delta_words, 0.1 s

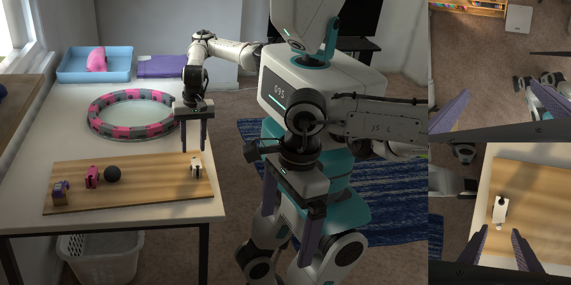R -47 733 1142, 0 100 0, -98 0 -21, 50. L 151 546 557, 0 100 0, -37 0 93, 128. Base. Camera 821, 2 53 85, 100 -3 0

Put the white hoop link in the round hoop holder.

R right 8 down 12 near 26 ccw 2 L right 0 tipaway 0
